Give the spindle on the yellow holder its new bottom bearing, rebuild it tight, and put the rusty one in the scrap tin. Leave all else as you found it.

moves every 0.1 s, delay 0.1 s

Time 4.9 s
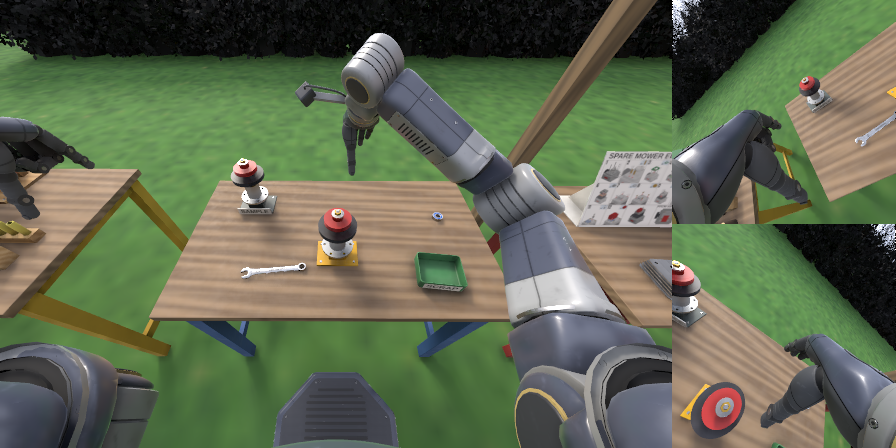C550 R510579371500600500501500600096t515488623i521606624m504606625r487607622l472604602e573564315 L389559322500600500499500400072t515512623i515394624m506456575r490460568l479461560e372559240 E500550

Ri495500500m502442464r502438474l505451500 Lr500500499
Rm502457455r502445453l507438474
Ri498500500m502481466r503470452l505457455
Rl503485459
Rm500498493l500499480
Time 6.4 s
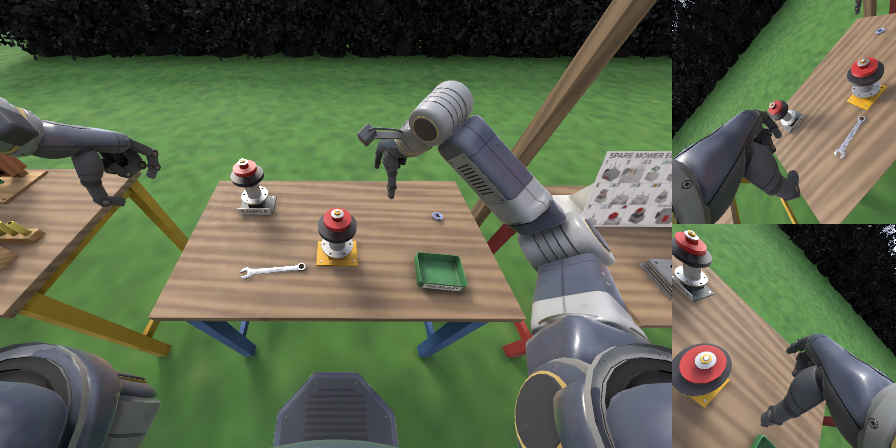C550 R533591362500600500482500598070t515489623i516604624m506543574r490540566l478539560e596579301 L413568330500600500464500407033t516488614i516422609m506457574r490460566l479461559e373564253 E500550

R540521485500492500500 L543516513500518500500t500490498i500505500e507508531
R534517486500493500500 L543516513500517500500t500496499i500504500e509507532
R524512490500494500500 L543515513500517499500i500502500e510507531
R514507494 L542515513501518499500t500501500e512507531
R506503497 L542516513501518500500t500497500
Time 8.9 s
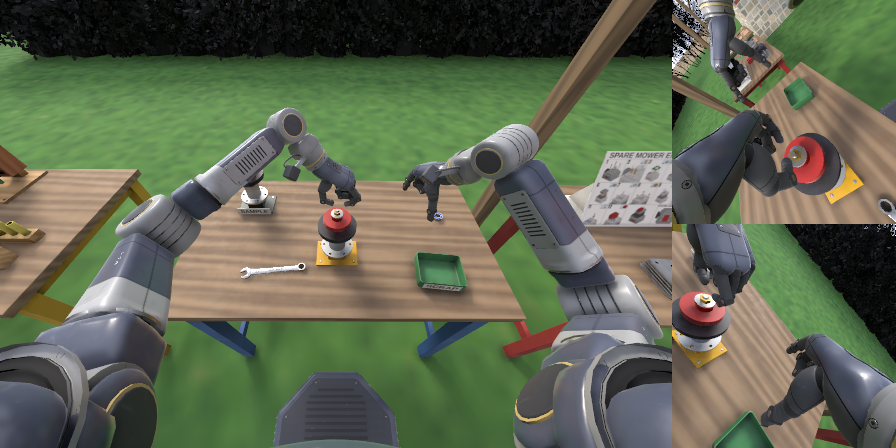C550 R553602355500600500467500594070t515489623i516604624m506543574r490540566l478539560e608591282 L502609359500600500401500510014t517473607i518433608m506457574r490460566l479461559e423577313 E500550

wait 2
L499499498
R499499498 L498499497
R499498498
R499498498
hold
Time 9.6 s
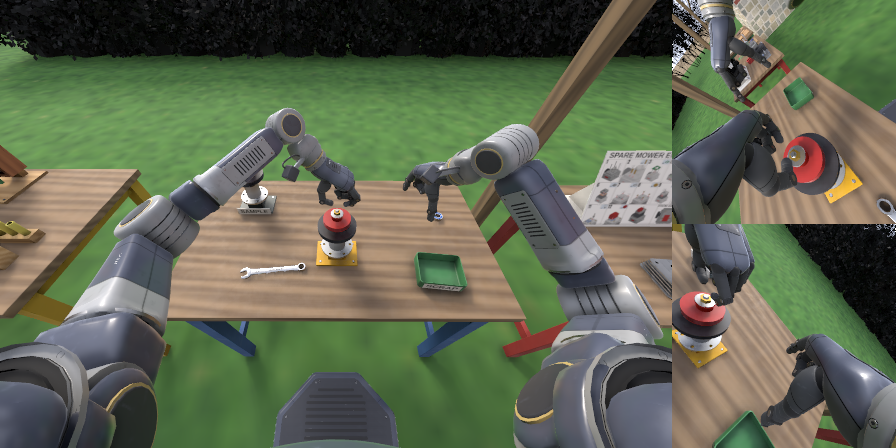C550 R553601354500600500467500594070t515489623i516604624m506543574r490540566l478539560e608591282 L502609358500600500400500510014t517473607i518433608m506457574r490460566l479461559e422577312 E500550

L500499499
Le501497501
hold
hold
hold
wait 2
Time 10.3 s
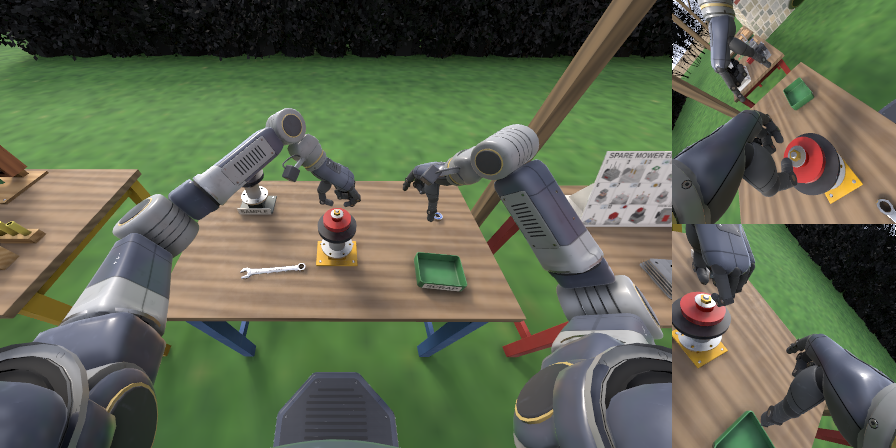C550 R553602354500600500467500594070t515489623i516604624m506543574r490540566l478539560e608591281 L502609358500600500400500510014t517473607i518433608m506457574r490460566l479461559e422577312 E500550

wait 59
L499500499500499500500
L499505498500493500500
L498510497500487500500
L498512497500490500500
L499511498
L500507499
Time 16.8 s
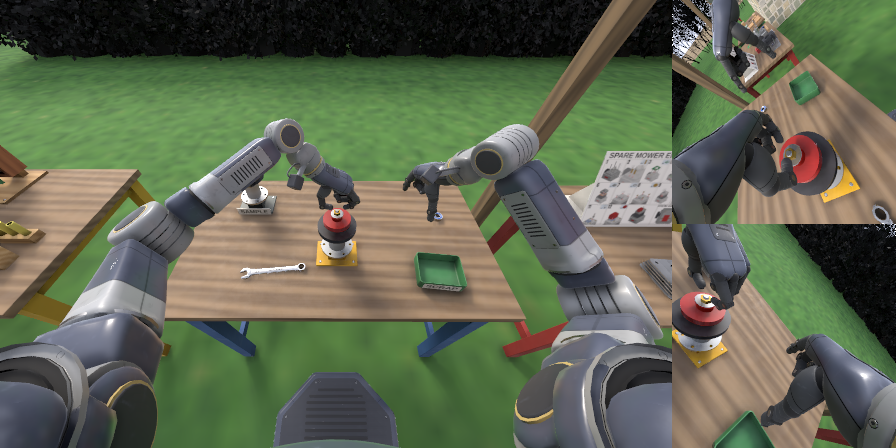C550 R553602354500600500467500594070t515489623i516604624m506543574r490540566l478539560e608591282 L501613358500600500400500497014t517473607i518433608m506457574r490460566l479461559e419580311 E500550

L500502499
hold
hold
hold
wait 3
L499502499t501498500i500501500
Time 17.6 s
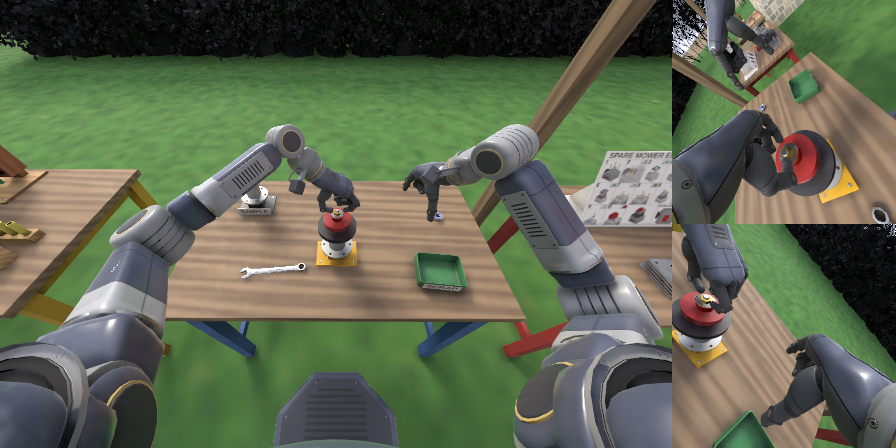C550 R553602354500600500467500594070t515489623i516604624m506543574r490540566l478539560e608591281 L502615358500600500400500497014t517473607i518433608m506457574r490460566l479461559e419581310 E500550

L498503499t500495500i500505500
L498502499
L499501499i500505500
Lt500499500i500505500
Lt500504500i501505500
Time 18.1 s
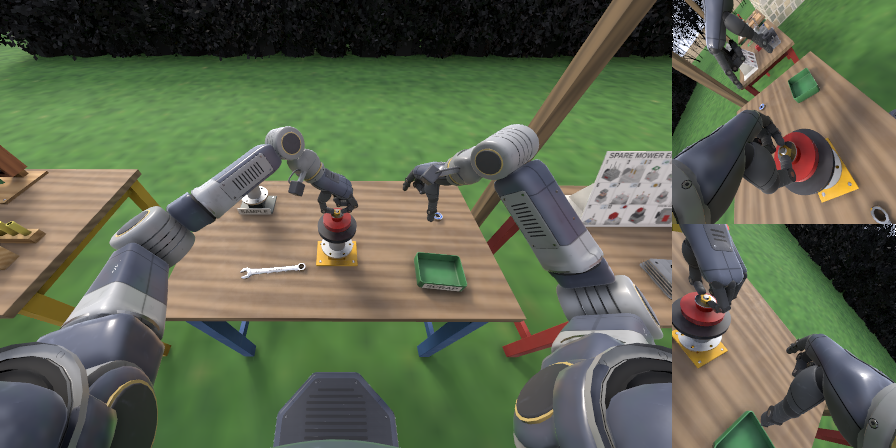C550 R553602354500600500467500594070t515489623i516604624m506543574r490540566l478539560e608591281 L501616358500600500400500497006t517469607i518438608m506457574r490460566l479461559e419581310 E500550

Li501505500
Lt501496498i501504498m500500499
Lt502484493i503513492m500500497r500500498l500500498
Lt503475487i504520485r500500497l501500497
Lt503475485i502522483m500500497r500500497
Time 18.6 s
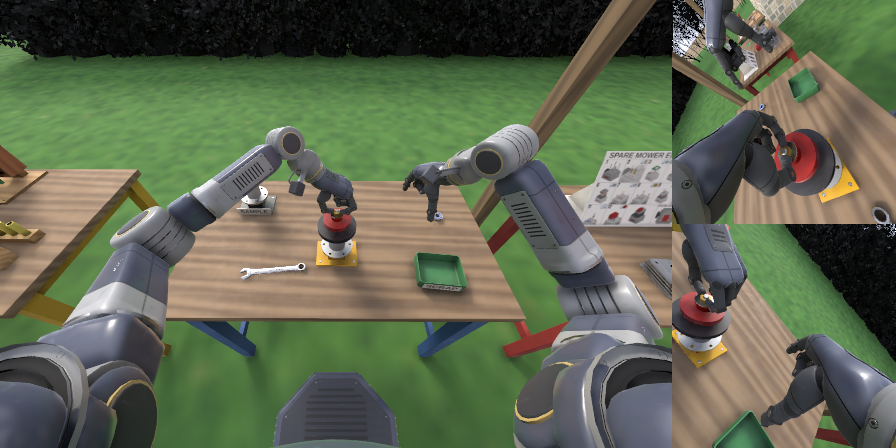C550 R553602354500600500467500594070t515489623i516604624m506543574r490540566l478539560e608591281 L501616358500600500400500497005t518469606i524442608m506457572r490460565l479461558e419581310 E500550

Lt503473483i499523482m500500497r500500497l501499497
Li503524481m500500497r500500497
Lm500500497r500500497l500500498
Lt506474482i505525480m500500497r500500497l500500498
hold
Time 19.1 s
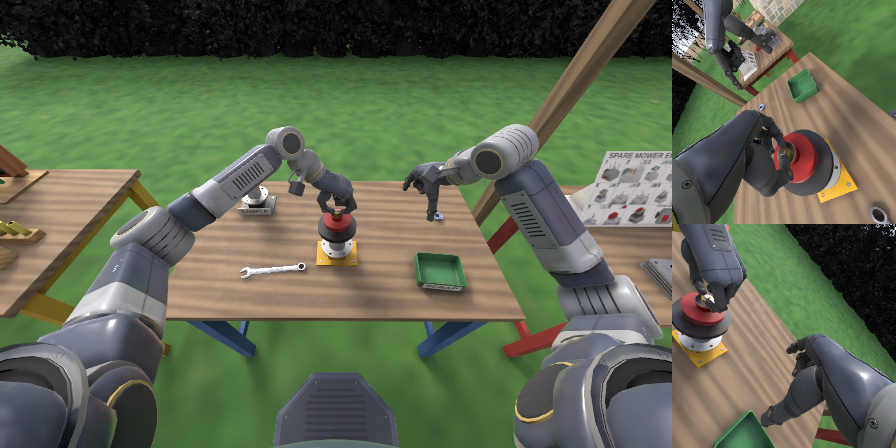C550 R553602355500600500467500594070t515489623i516604624m506543574r490540566l478539560e608591282 L501616358500600500400500497004t515468607i519441609m506456568r490460560l479460554e419581310 E500550

Lm500500497r500499497l500499498
L499500501500498500500e498497500
L499500501500489500500e492498497
L498500501501480500500t507474481m500499498r499499499l500499499
L498500501501475500500
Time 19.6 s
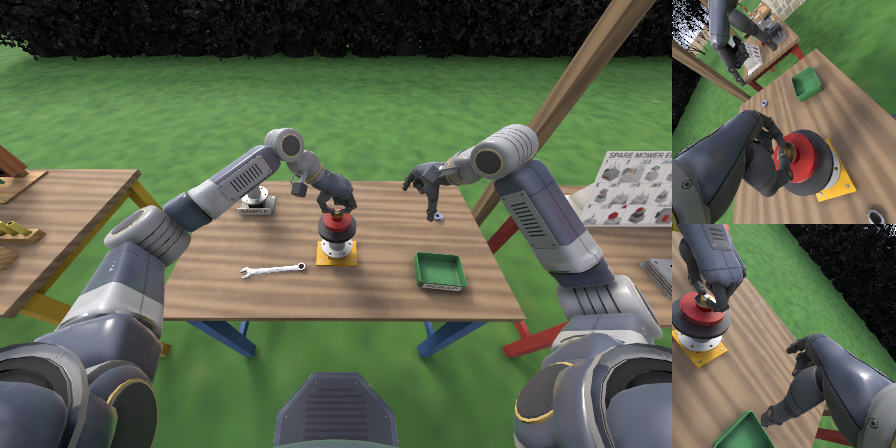C550 R553602355500600500467500594070t515489623i516604624m506543574r490540566l478539560e608591282 L501616358500600500401500487004t515467607i519441609m506456564r490459557l479459552e418581310 E500550

L498501501500474499500
R499500499 L498501501500473499500m500499499r500498499e490496496
L498501500500473500500
L498501500500474500500
L498501500500474500500
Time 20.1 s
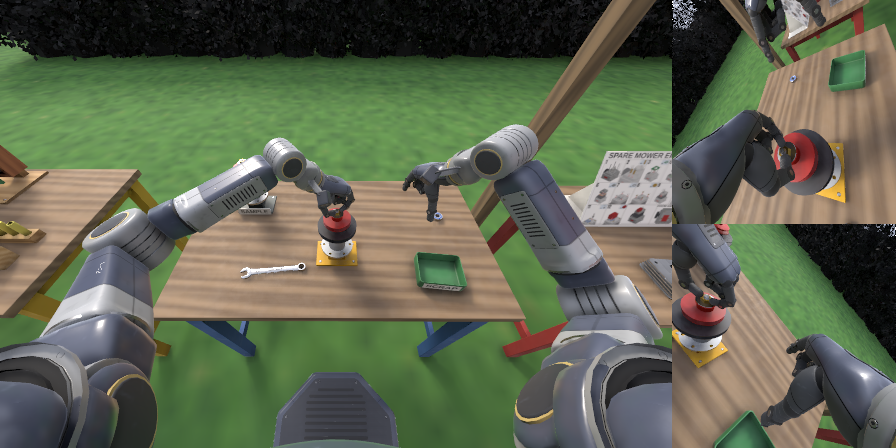C550 R553602355500600500467500594070t515489623i516604624m506543574r490540566l478539560e608591282 L501616358500600500418500442005t517467607i519440609m506455562r490457556l478458551e412580307 E500550

L498501499500474500500
L498501499500474500500
L498501499500474500500
L498501499500474500500e511496507
L498501498500474501500
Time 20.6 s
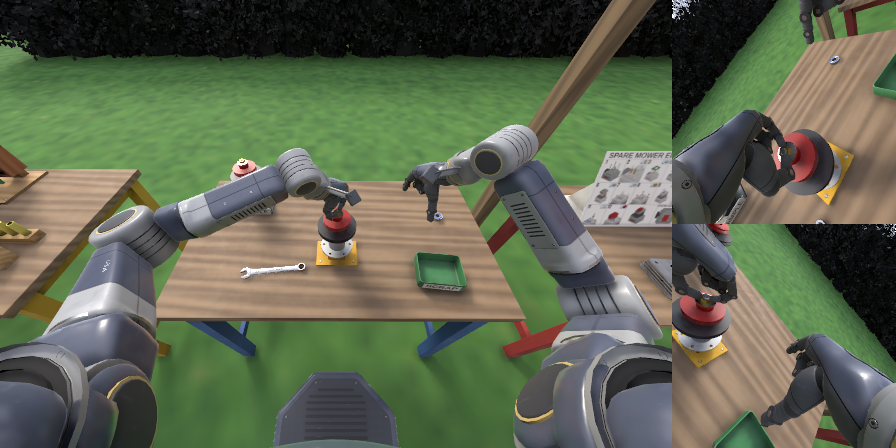C550 R553602354500600500467500594070t515489623i516604624m506543574r490540566l478539560e608591282 L501616358501600500455500411005t518467607i519440609m506455562r490457556l478459551e414579308 E500550

L498501498500474501500
L498501498500474500500
L498501498500474500500
L498501498500474500500e523498508
L498501498500475500500
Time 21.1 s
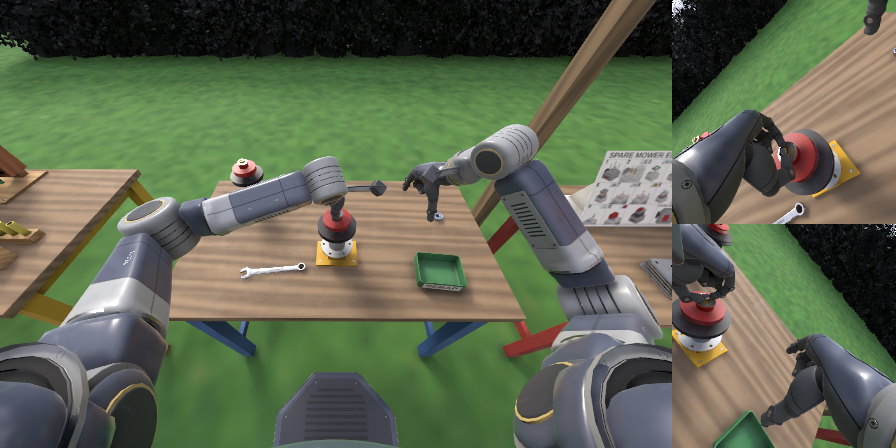C550 R553602354500600500467500594070t515489623i516604624m506543574r490540566l478539560e608591282 L500616357500600500501500400005t518467607i518440609m506455562r490457556l478459551e423578313 E500550

L498501498500483501500
hold
hold
L498501498
hold
hold
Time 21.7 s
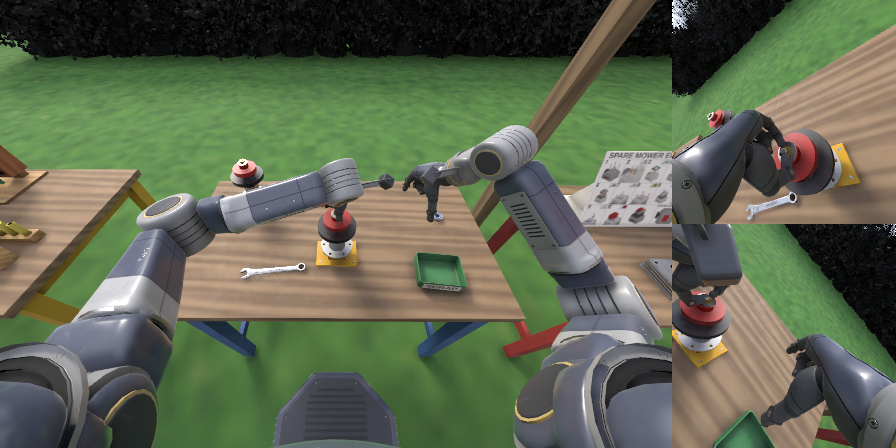C550 R553602354500600500467500594070t515489623i516604624m506543574r490540566l478539560e608591281 L500616357500600501521501402005t518467607i518440609m506455562r490457556l478459551e429578315 E500550

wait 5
Lt503476484i505523483
Lt503479488i504522488
Lt504484499i501510503m500501502
Lt501509515i497484517m500501505r500502502l500500501
Lt497534517i496461515m500502510r500502506l501501504
Lt496541511i497455508m500501509r500501506l501502506
Lt497538502m500500506r500501504l501503505
Li501487497r500500502l501502503
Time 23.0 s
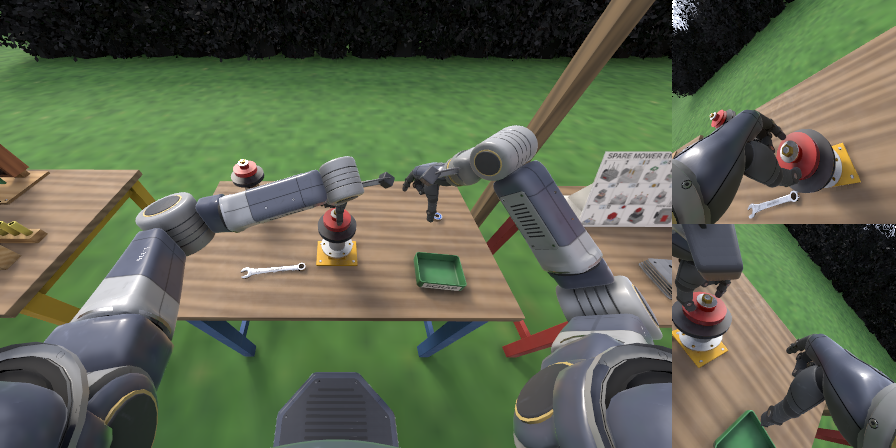C550 R553602355500600500467500594070t515489623i516604624m506543574r490540566l478539560e608591282 L500616358500600501521501402047t516494626i515408627m506457572r490459561l479460555e430578315 E500550

R499498498 Lt500508498m500500501r500500502l500500502
Lr500500502l500500502
Li500498499r500500502
Lr500500502l500500501
hold
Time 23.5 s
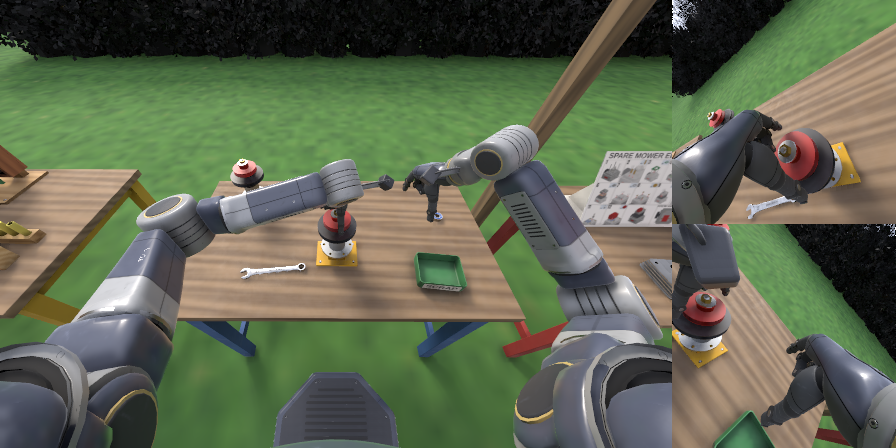C550 R553602354500600500467500594070t515489623i516604624m506543574r490540566l478539560e608591282 L500616357500600500521500402070t515512623i516397625m506457574r490459564l479462559e429578315 E500550

Lr500501501
L499496499t500494501i500504500
L499486499t500488501
L499480499500502499500t500492501
L498484497500508499500t499494500e492491500
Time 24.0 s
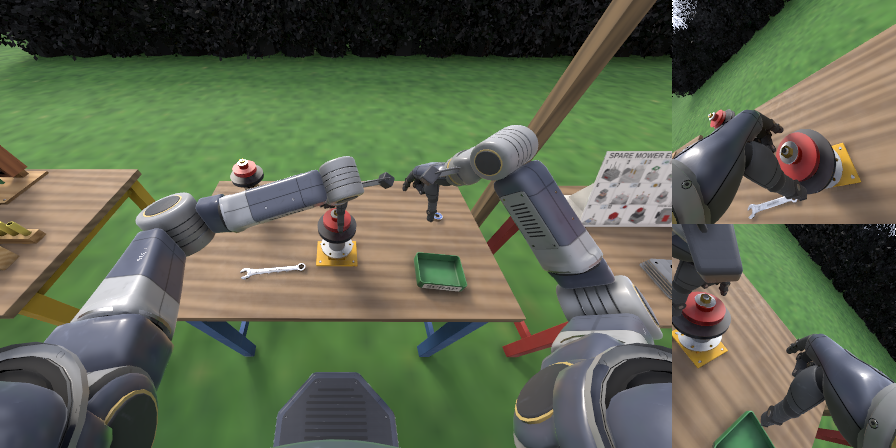C550 R553602354500600500467500594070t515489623i516604624m506543574r490540566l478539560e608591281 L500614357500600500521500402061t515506624i516405627m506457574r490460566l479461560e430577315 E500550

L497491495500513500500
L497495494500516500500t500498500
L497497493500518500500t500492501i499500500
L497498492500518500500t501500500i499492498
L497498492500518500500t500502500i500496498
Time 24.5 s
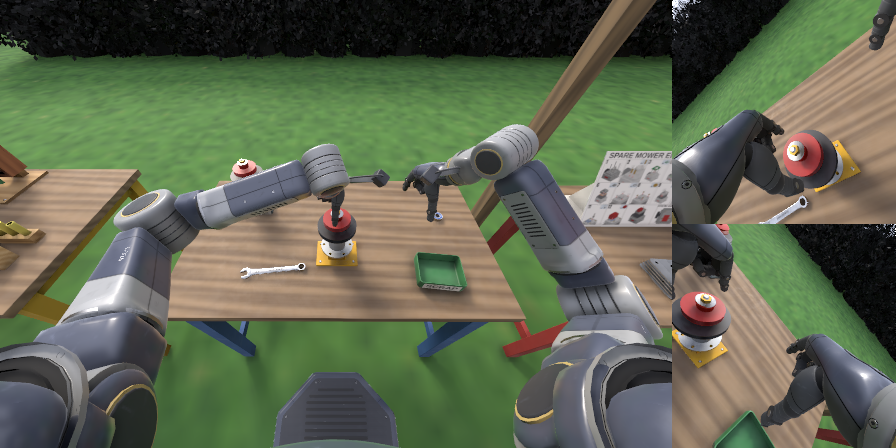C550 R553602354500600500467500594070t515489623i516604624m506543574r490540566l478539560e608591282 L499609355500600500497500400052t515499624i515407627m506457574r490460566l479461560e423575313 E500550

L497498492500519500500e482501492
L498498492500518500500t500502500i500502499e482501492
L498498493500517499500t500491501i500507502e485502492
L498499494500515499500t501475500i501523502m500500497r500500498l500499498
L498499496500508500500t500501500i500501500m500500501r500499500l500499500
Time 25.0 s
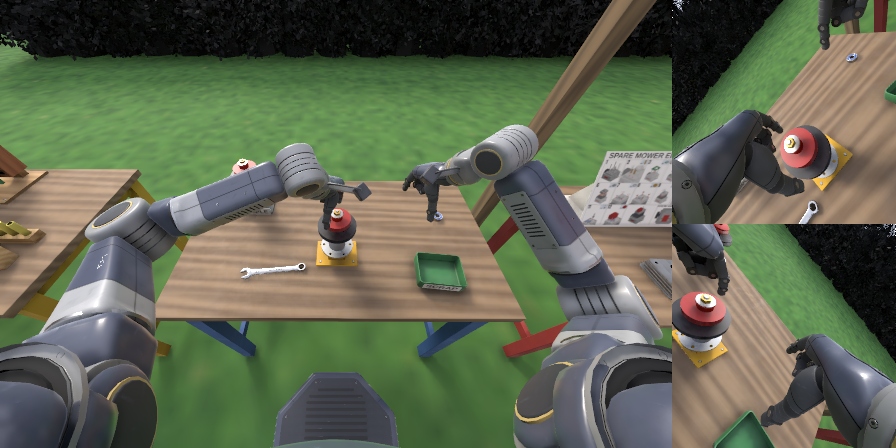C550 R553602354500600500467500594070t515489623i516604624m506543574r490540566l478539560e608591282 L498608352500600500463500407053t515499625i515405626m506457574r490460566l479461560e414576309 E500550

Lm500500501l500500501
Lr500500501
Lt500506499
hold
hold
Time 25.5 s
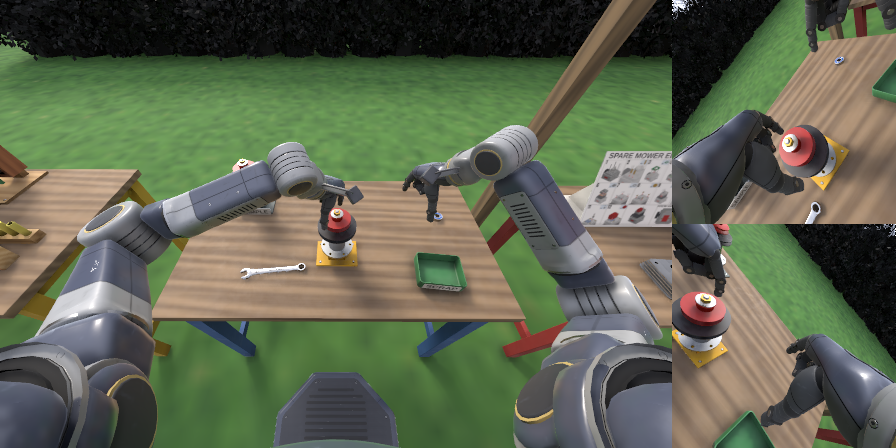C550 R553602354500600500467500594070t515489623i516604624m506543574r490540566l478539560e608591281 L498608351500600500457500410054t515500625i515406626m506457574r490460566l478461560e412576308 E500550

hold
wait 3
L499505499
L498510498
L494509495
L490504492
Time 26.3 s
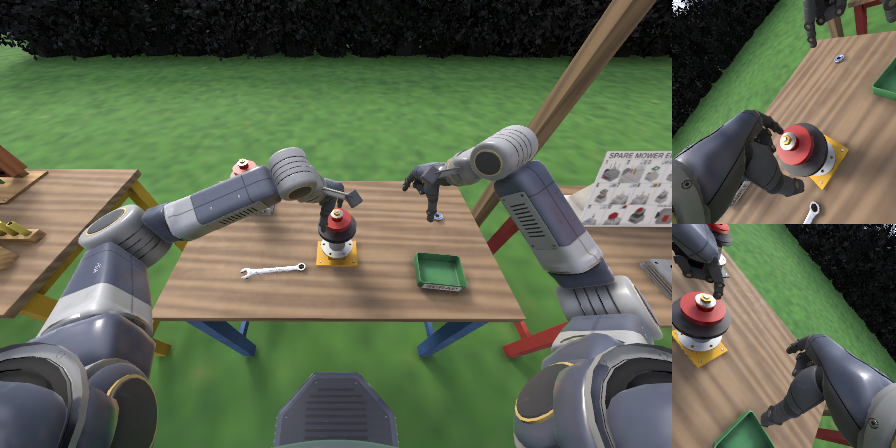C550 R553602354500600500467500594070t515489623i516604624m506543574r490540566l478539560e608591281 L497611350500600500457500410054t515500624i515406626m506457574r490460566l478461560e412578307 E500550

L488501491
L488501490i500502500
L493501487i500504500
L499500485
L506499488i501503500e502497503
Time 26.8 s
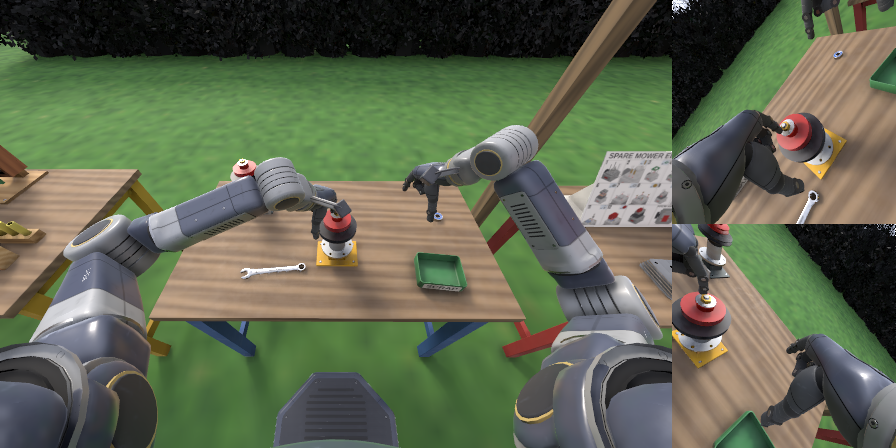C550 R553602354500600500467500594070t515489623i516604624m506543574r490540566l478539560e608591281 L493612346500600501457501410054t515500624i514405625m506457574r490460566l478461560e407580304 E500550

L512500492
L514500499i501500500
L512499505i500499500
L505499510i500498500
L498499512i499496500
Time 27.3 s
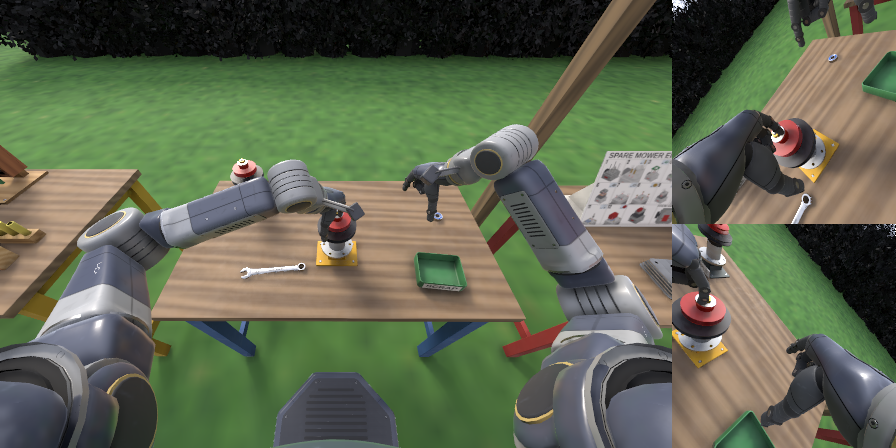C550 R553602354500600500467500594070t515489623i516604624m506543574r490540566l478539560e608591282 L498611345500600500457500410053t515500624i516409625m506457574r490460566l478461560e411579307 E500550

L491500511
L485500510i497492499
L482501505i497492499
L483503496i496497499
L490501488i498501500
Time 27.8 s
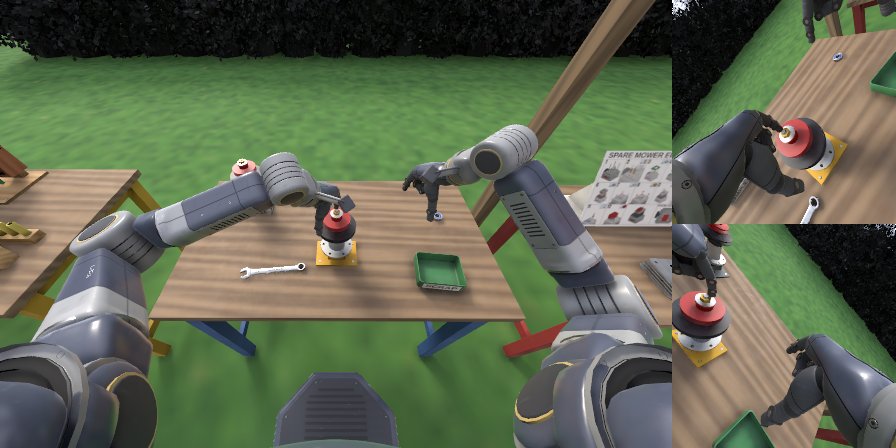C550 R553602355500600500467500594070t515489623i516604624m506543574r490540566l478539560e608591282 L494611348500600500457501410057t515500624i515400625m506457574r490460566l478461560e408579305 E500550

L499500485i499504500e498498499
L507499487i500504501
L512499491i501504501
L515500497i503503501
L515500503i504500500
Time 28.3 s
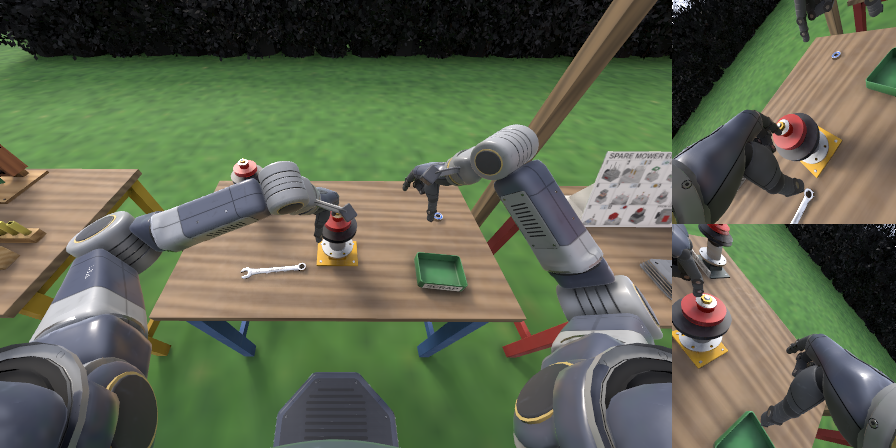C550 R553602354500600500467500594070t515489623i516604624m506543574r490540566l478539560e608591282 L496611343500600500457500409054t515500624i512407625m506457574r490460566l478461560e408579305 E500550

L508500510
L500500513i502496500
L491500512i500494499
L485500509i498492499
L482500503i498493499
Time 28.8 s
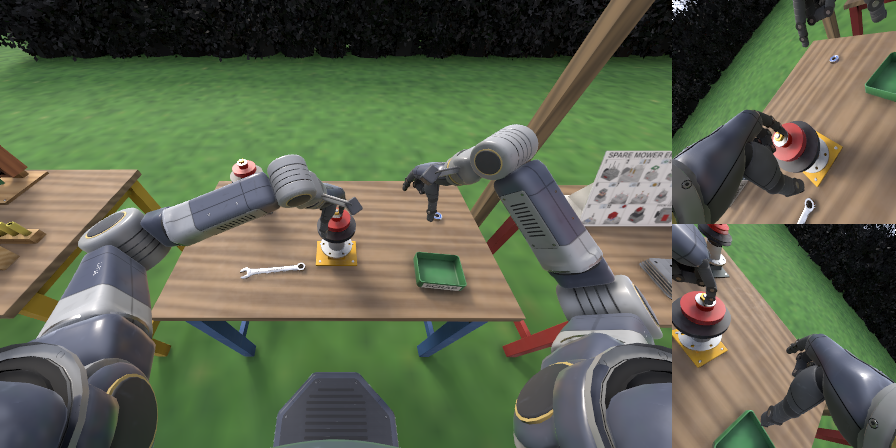C550 R552602355500600500467500594070t515489623i516604624m506543574r490540566l478539560e607591282 L497611348500600500456500410054t515500624i519407626m506457574r490460566l478461560e410579307 E500550

L482500497
L489501489i497504500e492499495
L498501485i497506501
L506501486i498508501
L512501490i500509502
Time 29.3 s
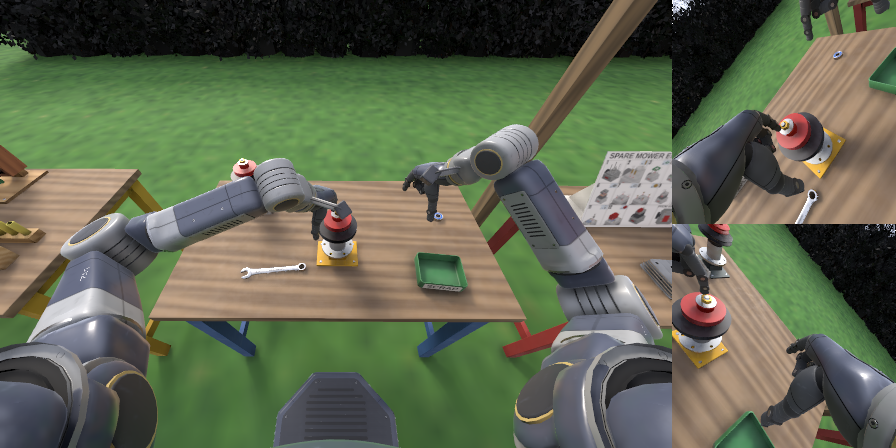C550 R553602354500600500467500594070t515489623i516604624m506543574r490540566l478539560e608591281 L493611345500600501457501409058t515500624i512399624m506457574r490460566l478461560e407579304 E500550

L515500495i503510502
L518500499i504511503
L516501502i505510502
L512501505i505508502
L503502505i506508502
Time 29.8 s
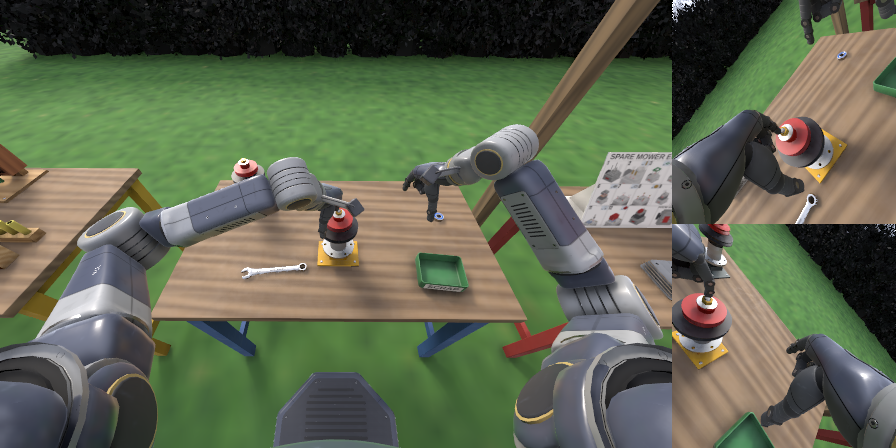C550 R553601354500600500467500594070t515489623i516604624m506543574r490540566l478539560e609591281 L497611347500600502460501408054t515500624i511405625m506457574r490460566l478461560e412579307 E500550

L495503502
L491503497i506503501e488500493
L490503492i505502501
L493503488i503503501
L499502485
